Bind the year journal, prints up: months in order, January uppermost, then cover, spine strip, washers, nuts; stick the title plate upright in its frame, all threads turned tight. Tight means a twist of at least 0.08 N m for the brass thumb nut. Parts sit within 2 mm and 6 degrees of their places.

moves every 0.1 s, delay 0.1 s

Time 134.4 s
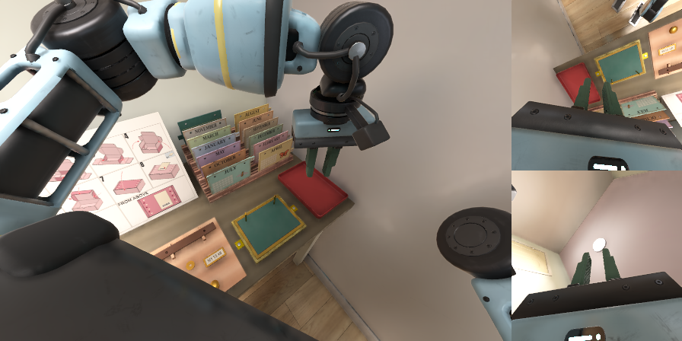C547 R571461217448453429584458466022e584560270 L531565311510599495400510499022e449514318 E522547

R487471542484510506500 L493503522497482496500
R486474545484510505500 L493502522497482496500
R484479549484510505500 L493503521497482496500
R482484552485511505500e504503497 L492503521497482496500
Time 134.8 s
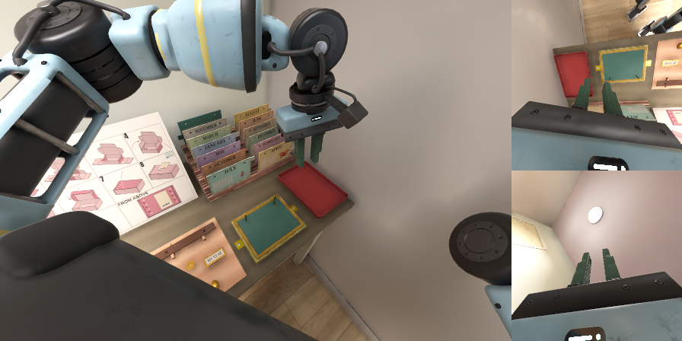C547 R565448235444434450583457464022e588560268 L528566321517598494405515471022e441516319 E522547

R481489554485511504500e503504497 L492503522497482496500
R479494554486511503500e504504497 L492503523497482496500
R477499553487511502500e505506496 L493502522497482496500
R475504552487510501500e504505496 L493502522497482496500
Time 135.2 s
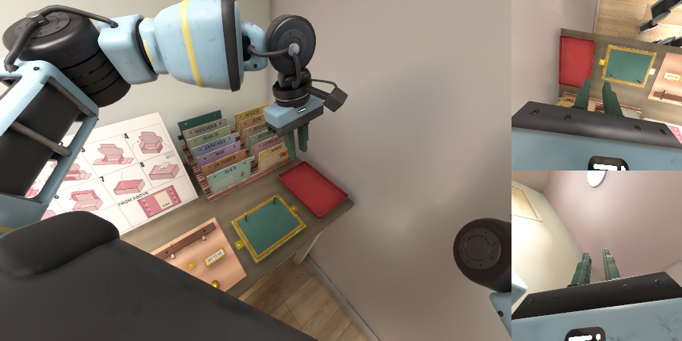C547 R556443259442422475580454461022e589562267 L524567330525597495418518446022e435518320 E522547

R473508550487510501500 L493502522498482495500
R472512549488510501500 L492504522497481496500
R470516545489509500500 L492503522497482496500
R468520542490509500500 L493502522497482496500
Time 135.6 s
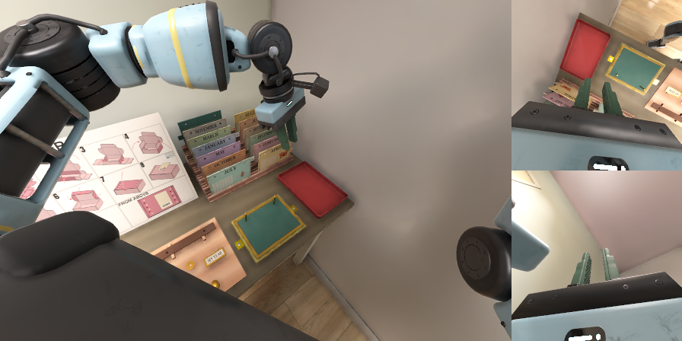C547 R544446281442419498574448458022e591565266 L521569340532595499438520424022e429520321 E522547

R467523539491509500500 L493502522497482496500
R467526536491508500500 L493502523498482496500
R467529534491508500500 L492502523498482496500e492500499
R466531531492508499500 L492503523497482496500e493501499
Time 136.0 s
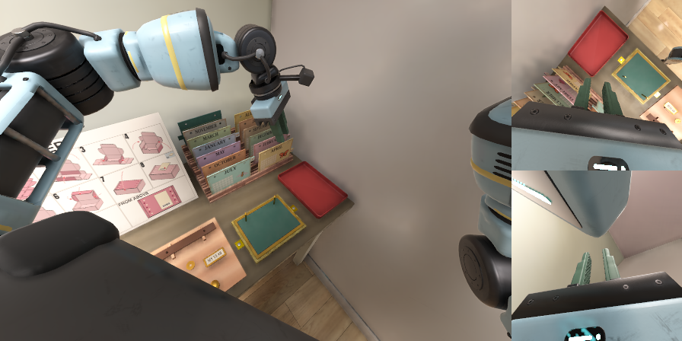C547 R530456298443420517569442457022e592566265 L518570350537593505462520410022e425522321 E522547

R466534528493508499500 L492502522497482496500e493501499
R467536527493509499500 L492502522497482496500
R469539524492510499500 L492502523497482496500
R471542521491511498500e509482500 L492504523497482496500
